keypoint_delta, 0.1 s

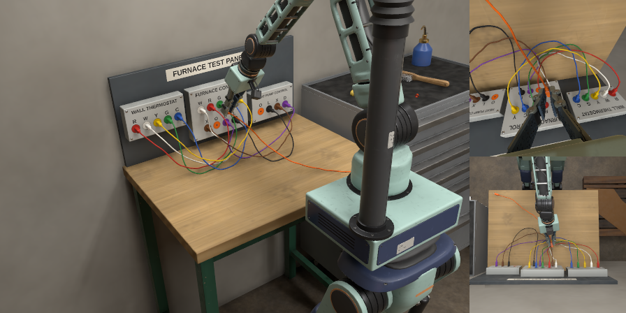R -57 588 1397, -38 82 43, -75 -1 -66, 11. Base. Camera 785, -3 48 88, 100 6 0

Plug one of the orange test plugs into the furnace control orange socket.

R491515540508498503521499521
